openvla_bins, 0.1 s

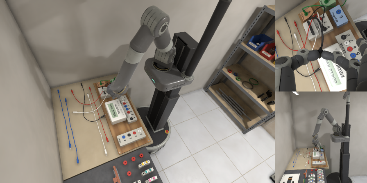R -190 8 1138, -31 13 94, 93 27 27, 4, tips 0 -16 159, 30 94 177, 0 11 161, -30 95 176. Base. Camera 1952, 11 -64 -76

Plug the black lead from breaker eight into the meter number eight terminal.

137 127 129 147 144 125 0 128 128 128 128 128 128 128 128 128 128 128 128 128 128 128
